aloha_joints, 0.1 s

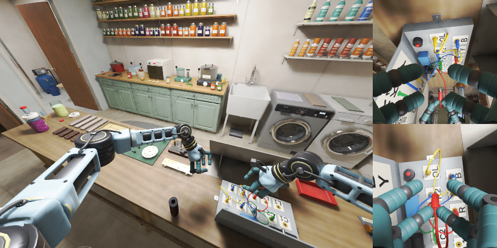R joints 83 57 -95 109 -87 59 -120, 473 -142 225, 11 39 -91, 98 -19 4, 27, tips 19 -22 131, 19 22 131, -19 9 128, -19 -9 128. L joints 77 35 -91 81 -65 62 21, 501 44 209, -14 -59 -80, 97 -23 0, 24, tips 19 20 109, 19 -20 109, -19 -20 109, -19 20 109. Torso joints 873. Base. Camera 138 26 729, 77 25 -59, 30 -95 0
[1.337, 0.614, -1.587, 1.410, -1.128, 1.086, 0.370, 0.22, 0.019, 0.020, 0.109, 0.019, -0.020, 0.109, -0.019, -0.020, 0.109, -0.019, 0.020, 0.109, 1.446, 0.995, -1.652, 1.904, -1.524, 1.028, -2.099, 0.24, 0.019, -0.022, 0.131, 0.019, 0.022, 0.131, -0.019, 0.009, 0.128, -0.019, -0.009, 0.128, 0.873, 0.000, 0.000, 0.000]

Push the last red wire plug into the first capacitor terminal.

[1.349, 0.630, -1.580, 1.417, -1.119, 1.106, 0.369, 0.22, 0.019, 0.020, 0.109, 0.019, -0.020, 0.110, -0.019, -0.020, 0.109, -0.019, 0.019, 0.109, 1.469, 1.055, -1.693, 1.890, -1.589, 1.167, -2.124, 0.24, 0.019, -0.022, 0.131, 0.019, 0.022, 0.131, -0.019, 0.002, 0.124, -0.019, -0.002, 0.125, 0.873, 0.000, 0.000, 0.000]
